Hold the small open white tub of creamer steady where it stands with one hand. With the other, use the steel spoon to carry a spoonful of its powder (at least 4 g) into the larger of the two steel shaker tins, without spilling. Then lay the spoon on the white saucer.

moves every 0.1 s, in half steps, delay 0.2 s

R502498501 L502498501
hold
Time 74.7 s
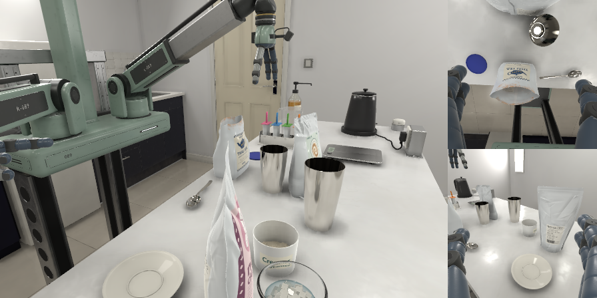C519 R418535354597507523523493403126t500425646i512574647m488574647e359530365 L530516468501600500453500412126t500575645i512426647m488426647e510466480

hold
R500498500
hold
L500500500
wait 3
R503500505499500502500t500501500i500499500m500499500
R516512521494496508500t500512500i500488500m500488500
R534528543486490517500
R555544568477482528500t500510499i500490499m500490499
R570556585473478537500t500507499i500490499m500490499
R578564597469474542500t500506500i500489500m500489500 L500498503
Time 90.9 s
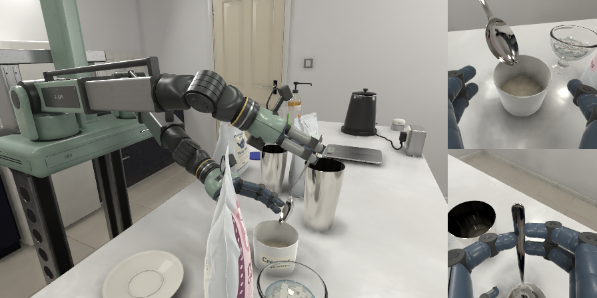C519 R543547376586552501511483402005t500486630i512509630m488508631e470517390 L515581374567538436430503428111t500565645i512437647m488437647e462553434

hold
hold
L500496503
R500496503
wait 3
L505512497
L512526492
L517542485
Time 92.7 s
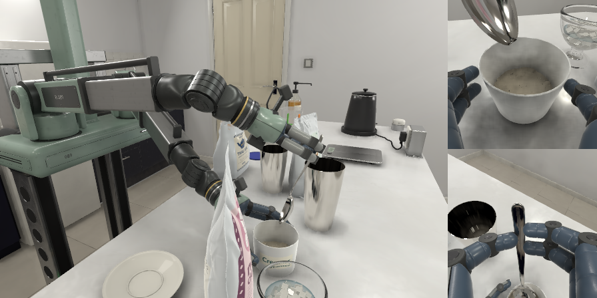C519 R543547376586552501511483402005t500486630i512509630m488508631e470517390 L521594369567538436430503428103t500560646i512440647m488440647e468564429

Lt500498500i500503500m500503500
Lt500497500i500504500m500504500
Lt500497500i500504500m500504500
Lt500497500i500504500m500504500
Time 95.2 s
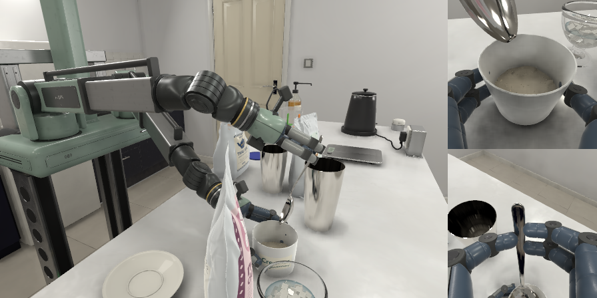C519 R542549376586551503513484402005t500486630i512509630m488508631e469519389 L521595369567538436430503428081t500554645i512453647m488457647e468565429

R491562498501492496500
R496550499500496500500
R497536500497498503500
R499528502
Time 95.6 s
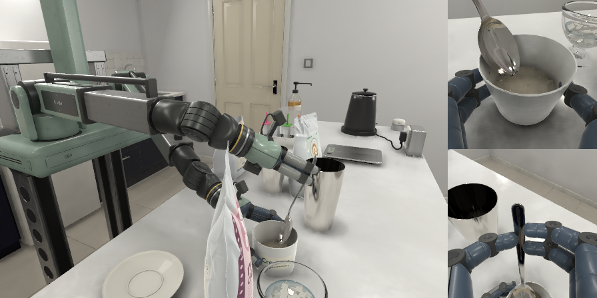C519 R541560376587548507517484403005t500486630i512509630m488508631e467529386 L521595369567538436430503428081t500554645i512453647m488457647e468565429

R499526502498500506500
R499524502496500507500 Lt500487500i500509499
R499522502495500509500
R500522503494498511500
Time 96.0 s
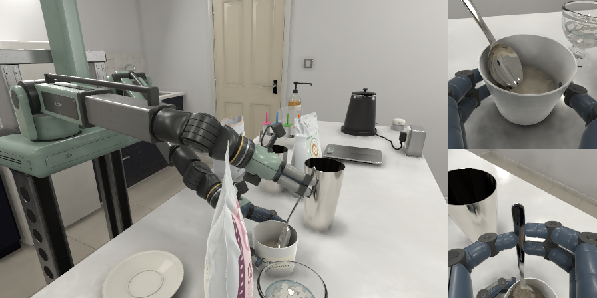C519 R541565376586551507517484403005t500486630i512509630m488508631e468532386 L521595369567538436430503428081t500554645i512453647m488457647e468565429

R501522506493498512500
R502522507491496514500
R500522510489494517500
R500520510489492520500
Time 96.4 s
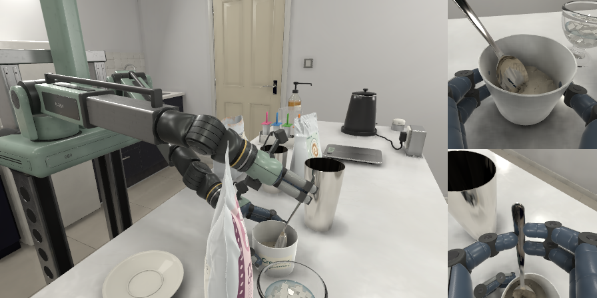C519 R541569376582556506520481404005t500486630i512509630m488508631e470533387 L521595369567538436430503428081t500553645i512453646m488457647e468565429

R497518513488488521500
R496516512488486521500
R493516515488484518500
R490516515488482518500
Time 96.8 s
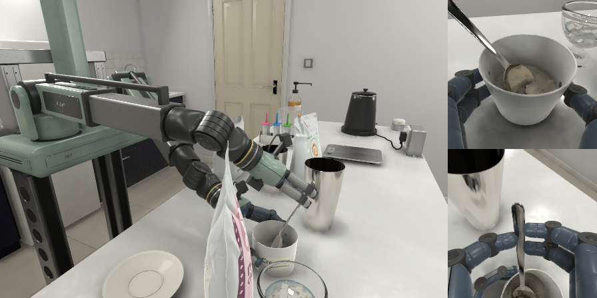C519 R540573378575566506528477407005t500486630i512509630m488508630e474531388 L521595369567538436430503428081t500553645i512453646m488457647e468565429

R491514521489478520500
R491510524489474522500t500504498i500498499m500498499
R494506529490470525500
R495502532489468527500
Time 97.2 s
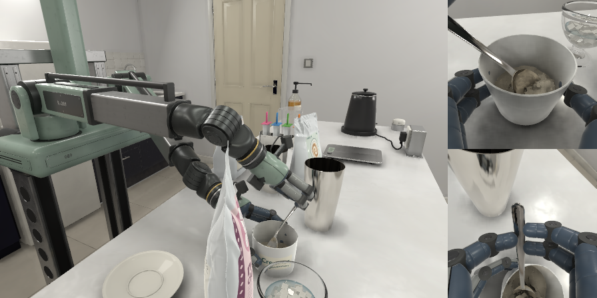C519 R539576381566574510541475412005t500486630i512509630m488508631e477529389 L521595369567538436430503428081t500553645i512453646m488457647e468565429

R497500536486466527500
R497502539481466526500
R494504542477466525500
R490504541473468524500
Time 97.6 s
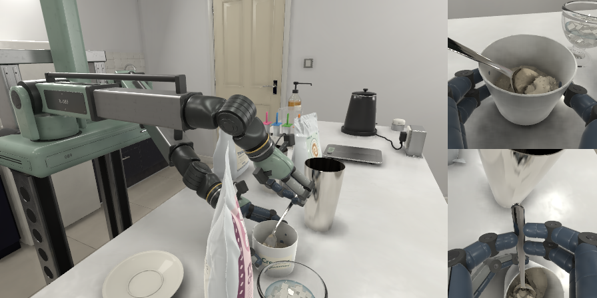C519 R538577387551584515561476424005t500486630i512509630m488508631e485525391 L521595369567538436430503428081t500553645i512453646m488457647e468565429

R487504538471466523500
R482504535471466523500
R479506532474466523500
R476506527475466524500
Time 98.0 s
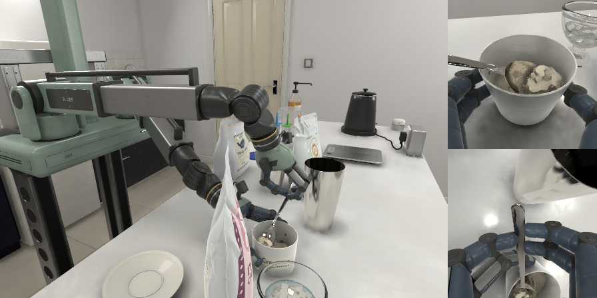C519 R535578393537592510577475442005t500486630i512509630m488508631e490522399 L521595369567538436430503428081t500553645i512453646m488457647e468565429

R474506525475464524500
R471506523477464525500
R468504520479464526500
R468504518480466528500
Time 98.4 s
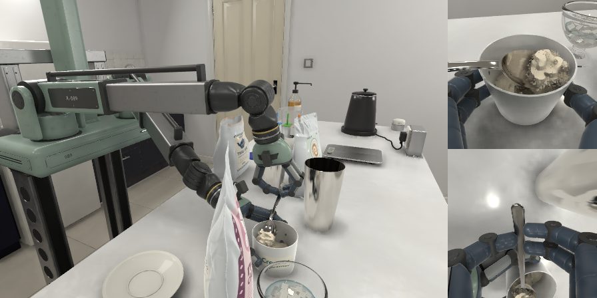C519 R531580397523597502590479463005t500486630i512509630m488508631e494521406 L521595369567538436430503428081t500553645i512453646m488457647e468565429

R469502513481468526500
R471502510483470525500
R474500507482474522500
R475500505485478519500
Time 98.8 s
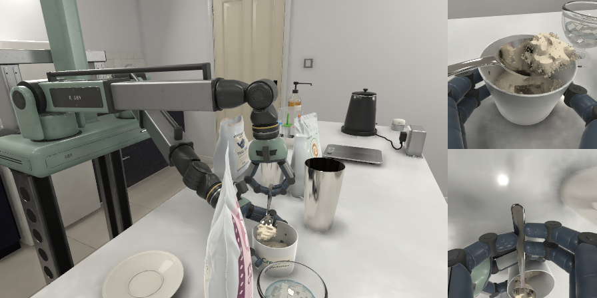C519 R525581399509599494598491483005t500486630i512509630m488508631e497521412 L521595369567538436430503428081t500553645i512453646m488457647e468565429

R481498505487482516500
R483498502490486512500
R490498502492490509500
hold
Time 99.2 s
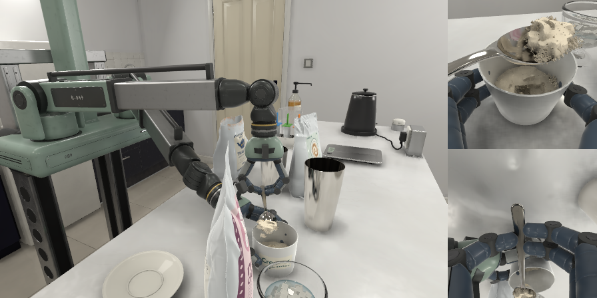C519 R521581399500599487600499495005t500486630i512509630m488508631e498521416 L521595369567538436430503428081t500553645i512453646m488457647e468565429

hold
hold
hold
hold
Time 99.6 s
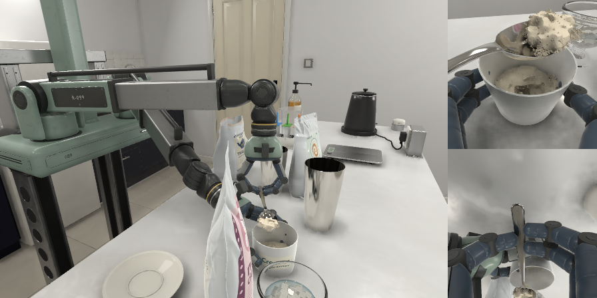C519 R521581400498599485600502497005t500486630i512509630m488508631e498521417 L521595369567538436430503428081t500553645i512453646m488457647e468565429

Rt500505497i500499499
R499496502
R499492504500496500500
R501486508499492502500
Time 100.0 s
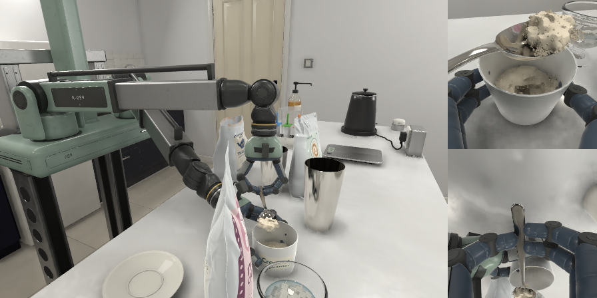C519 R521581400498599485600502497005t500487630i512509630m488508631e498521417 L521595369567538436430503428081t500553645i512453646m488457647e468565429

R503478513499484502500
R502470517499480502500
R504462521499474502500
R504454527497470503500
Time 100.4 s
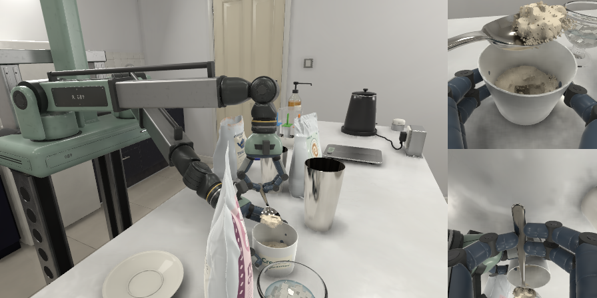C519 R521578401498599485600502504005t500487630i512509630m488509631e498519419 L521595369567538436430503428081t500553645i512453646m488457647e468565429

R506448531497464503500
R508444532497460503500
R511440534496456502500
R511442534496456502500
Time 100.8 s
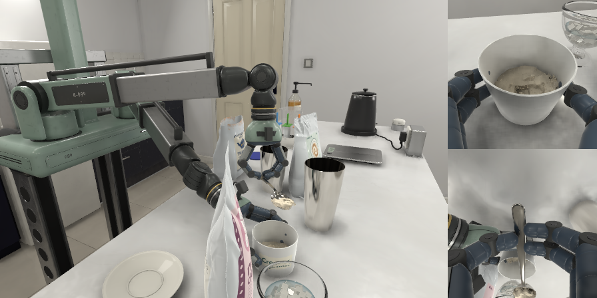C519 R522570406500599484597504524005t500487630i512509630m488509631e498512423 L521595369567538436430503428081t500553645i512453646m488457647e468565429

R511444534496456502500
R509450533499458502500
R510458532499460502500
R510464529499462502500
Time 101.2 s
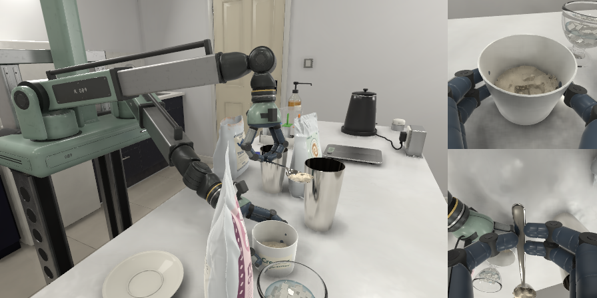C519 R524561411503598482588506548005t500487630i512509630m488509631e498505429 L521595369567538436430503428081t500553645i512453646m488457647e468565429

R510474526497464500500
R509480523497466500500
R509488520497468500500
R509494518497470500500
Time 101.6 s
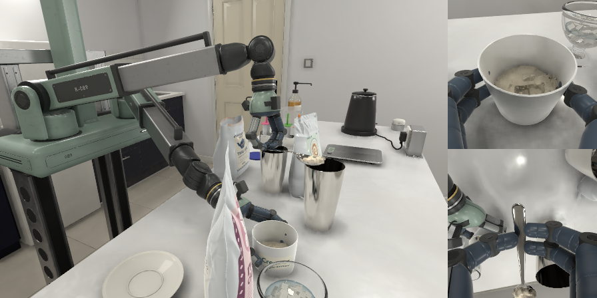C519 R526557416507598482576507565005t500487630i512509630m488509631e498501433 L521595369567538436430503428081t500553645i512453646m488457647e468565429

R509498515497474500500
R507500513497476500500
R506502512498480499500
R505504509500482500500
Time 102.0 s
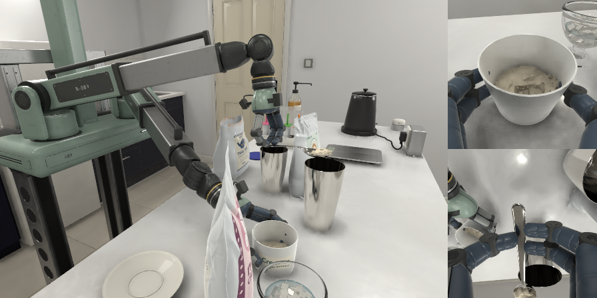C519 R527556418509598482564508577005t500487630i512509630m488509631e498501435 L521595369567538436430503428081t500553645i512453646m488457647e468565429

R505504509500484500500
R505504507499486502500
R503502505
R500500503498496499500
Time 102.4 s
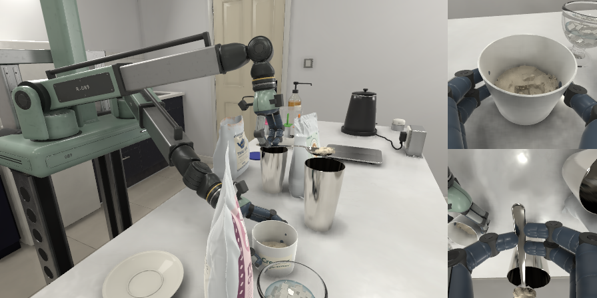C519 R528557420511598483556508583005t500487630i512509630m488509631e498502436 L521595369567538436430503428081t500553645i512453646m488457647e468565429

hold
hold
hold
R502494501508500499500
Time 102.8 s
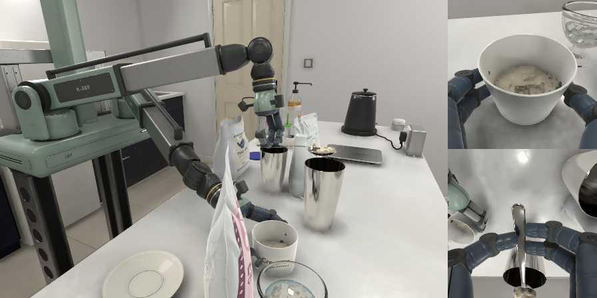C519 R529558420511598482554509584005t500487630i512510630m488509631e497502436 L521595369567538436430503428081t500553645i512453646m488457647e468565429

R502492501518500497500
R502490501529500493500
R502488501537502489500
R503488503541502487500
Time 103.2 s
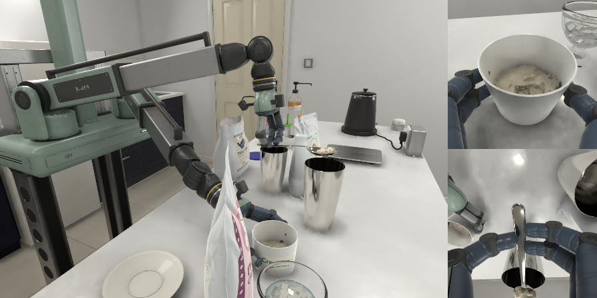C519 R529557420513599491554501584005t500487630i512510630m488509631e497501432 L521595369567538436430503428081t500553645i512453646m488457647e468565429

R503488503543502486500
R502490504544502484500
R502490504545502483500
R502490504544502481500
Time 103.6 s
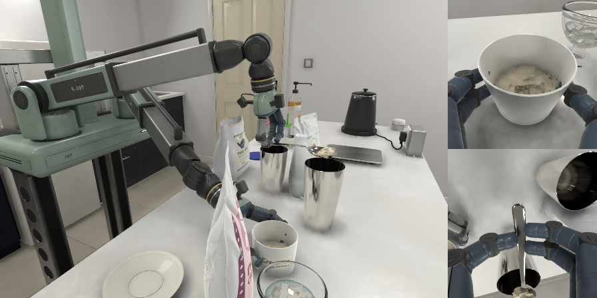C519 R530555421520597514554477581005t500487630i512510630m488509631e494500421 L521595369567538436430503428081t500553645i512453646m488457647e468565429

R503492503542504480500
R502492501542504480500
R502494501542506480500
R500494503543506479500
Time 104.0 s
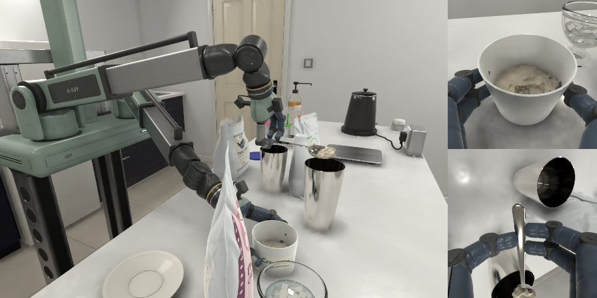C519 R531554422531588537552452571005t500487630i512510630m488509631e489504410 L521595369567538436430503428081t500553645i512453646m488457647e468565429

R502494501543506479500
R502494501542506477500
R502494501540506479500
R502494501540508479500
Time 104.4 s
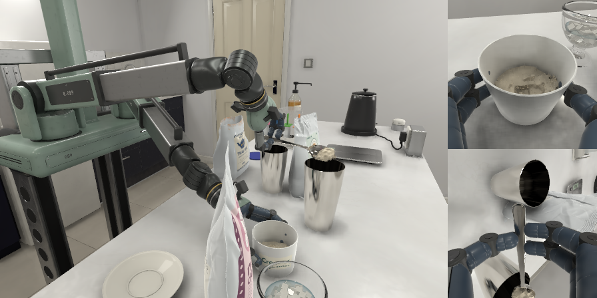C519 R531553423542571556547430554005t500487630i512510630m488509631e483512401 L521595369567538436430503428081t500553645i512453646m488457647e468565429

R502494501540508479500
R502494501542508477500
R500494500542508477500
R500494500540508476500
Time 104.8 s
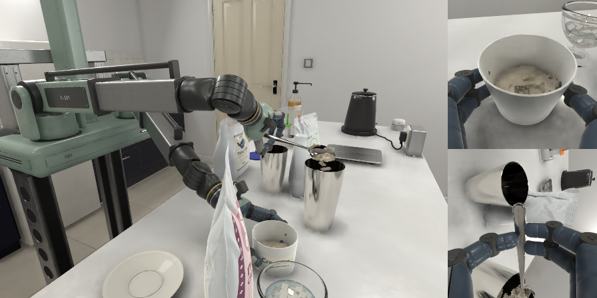C519 R532552424553551568539414534005t500487630i512510630m488508631e478521395 L521595369567538436430503428081t500553645i512453646m488457647e468565429

R500494500539508478500
R502496501535508479500
R502496501534508481500
R501496498530506483500
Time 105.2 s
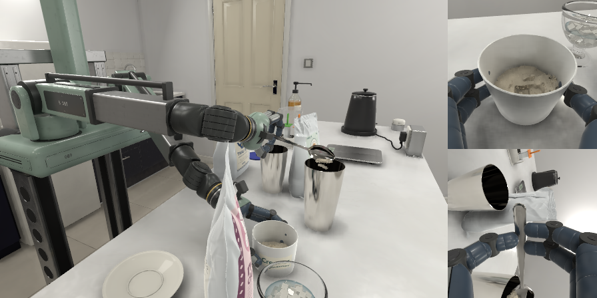C519 R532551424561527574529405511005t500487630i512510630m488508631e474533392 L521595369567538436430503428081t500553645i512453646m488457647e468565429

R500496500525506485500
R500496500516504490500
hold
hold
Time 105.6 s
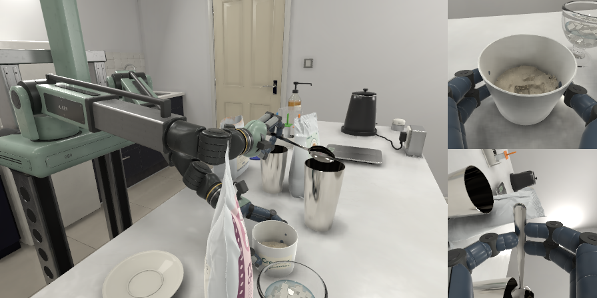C519 R533550423565510575520402495005t500487630i512510630m488508631e472541392 L521595369567538436430503428081t500553645i512453646m488457647e468565429

hold
hold
R488470506493500505500
R474442507486500511500
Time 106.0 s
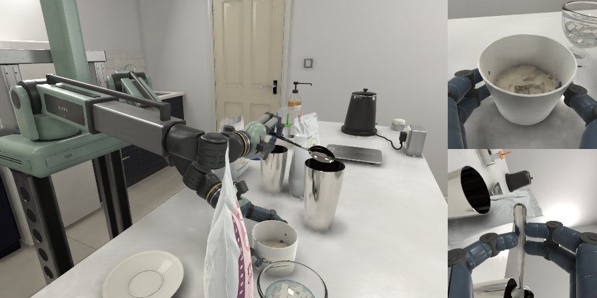C519 R533550423566509575519402494005t500487630i512510630m488508631e472541392 L521595369567538436430503428081t500553645i512453646m488457647e468565429

R444422499474500520500
R416428486463502527500
R391456463456502531500
R378486447452502533500
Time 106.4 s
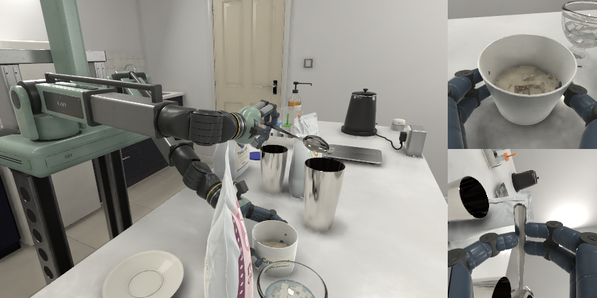C519 R525540423564524573529404506005t500487630i512510630m488508631e465525393 L521595369567538436430503428081t500553645i512453646m488457647e468565429

R371512436452502533500
R369526432453500532500
R368534431453500532500
R371540431455500533500
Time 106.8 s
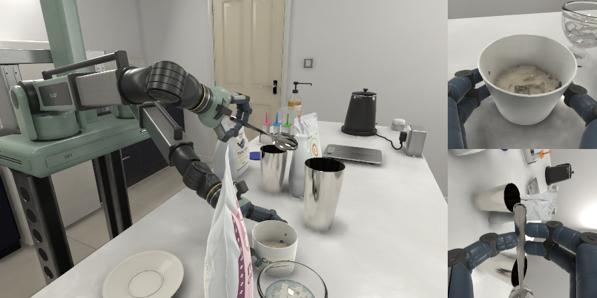C519 R504541413558554561546416530005t500487630i512510630m488508631e449511392 L521595369567538436430503428081t500553645i512453646m488457647e468565429

R373546430455500533500
R377554433457500534500
R381562437458500536500
R386572438458500538500
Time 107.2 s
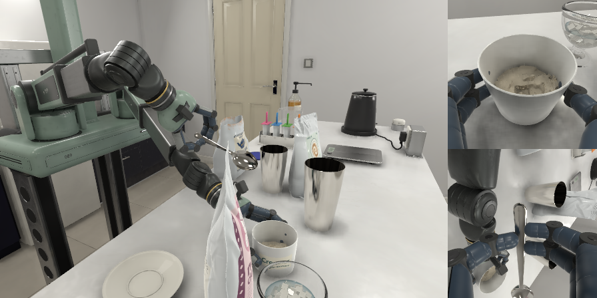C519 R482549401546577544560436549005t500487630i512510630m488508631e436506392 L521595369567538436430503428081t500553645i512453646m488457647e468565429

R392582440460500540500
R397588439460500540500
R403594442458502538500
R412598444458502538500
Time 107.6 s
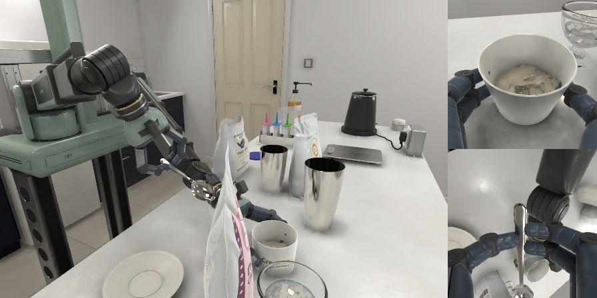C519 R463562390528593524571463560005t500487630i512510630m488508631e429509393 L521595369567538436430503428081t500553645i512453646m488457647e468565429

R424598448461504535500
R435594453463504532500
R449588461469502526500
R460582470475502521500
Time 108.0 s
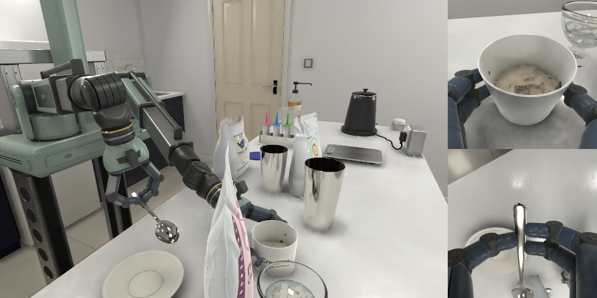C519 R449579380509600502577492563005t500487630i512510630m488508631e426519397 L521595369567538436430503428081t500553645i512453646m488457647e468565429

R472574480483500515500
R483562489490500510500
R491540495493500505500
R496520499
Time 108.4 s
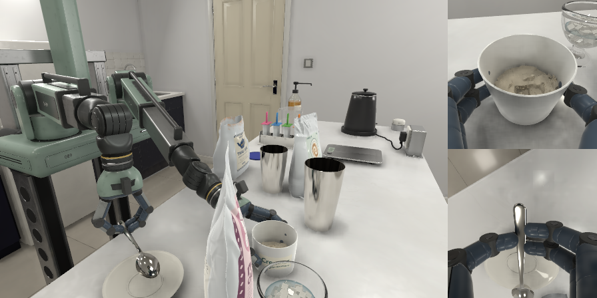C519 R443592376498600491578507563005t500487630i512510630m488509631e426530399 L521595369567538436430503428081t500553645i512453646m488457647e468565429

hold
hold
hold
R503508500
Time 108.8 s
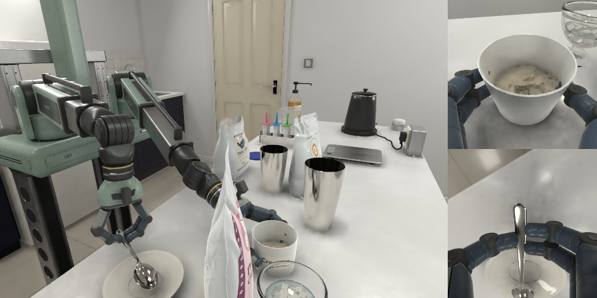C519 R442595375497599489578509562005t500487630i512510630m488509631e426532400 L521595369567538436430503428081t500553645i512453646m488457647e468565429

R504516498
R504524498
R503522500
R501520498
R500514500
